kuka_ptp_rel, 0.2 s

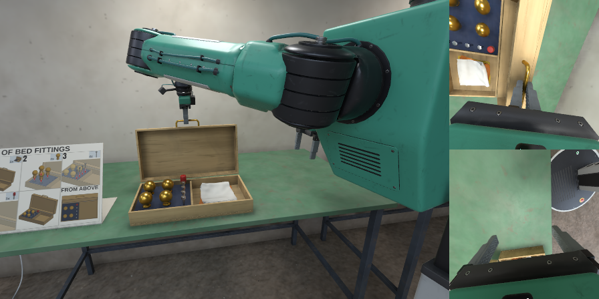R joints 98 38 -109 125 85 -69 10, 449 -104 211, 3 10 -99, -97 23 -1, 110. L joints 104 33 -111 64 103 -73 -74, 787 286 314, 19 -4 -98, 96 -22 19, 8. Torso joints 721. Base. Camera -212 520 494, 88 -37 -30, -39 -92 -2

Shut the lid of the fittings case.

L: PTP_REL {A1 1.08, A2 2.85, A3 -0.14, A4 5.17, A5 -1.67, A6 1.42, A7 2.57}
